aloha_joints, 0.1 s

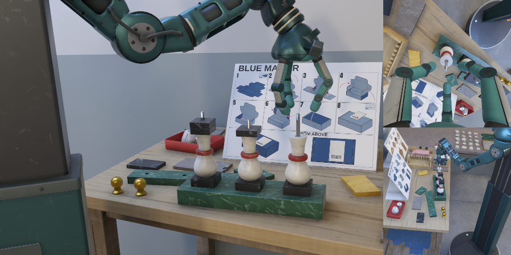R joints 84 38 76 -24 -81 -144, 97 -547 232, 0 0 -100, 55 84 0, 52, tips 0 -34 153, 30 17 153, -30 17 153. Torso joints 825. Base. Camera -714 -151 428, 95 -20 -25, -22 -97 -6
[1.458, 0.656, 1.329, -0.426, -1.422, -2.506, 0.35, 0.000, -0.034, 0.153, 0.030, 0.017, 0.153, -0.030, 0.017, 0.153, 0.825, 0.000, 0.000, 0.000]

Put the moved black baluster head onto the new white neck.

[1.424, 0.644, 1.477, -0.442, -1.566, -2.541, 0.39, 0.000, -0.039, 0.153, 0.034, 0.020, 0.153, -0.034, 0.020, 0.153, 0.825, 0.000, 0.000, 0.000]
